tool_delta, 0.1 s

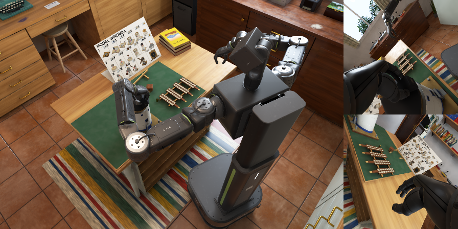R 268 1062 1212, 0 100 0, -97 0 24, 23, tips 12 21 105, 20 57 106, 5 58 106, -8 34 55, -18 33 49. L -182 970 829, -7 100 5, -65 0 -76, 24, tips 13 -20 104, 19 -57 105, 4 -57 105, -9 -35 47, -18 -35 43. Base. Camera 1226, -3 80 60, 100 3 0

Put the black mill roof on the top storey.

R500500500500500500499t500500500i500500500l500500500 L505509506501498506485t504465485i498519493m500516492r500500500l501501501 B500500500
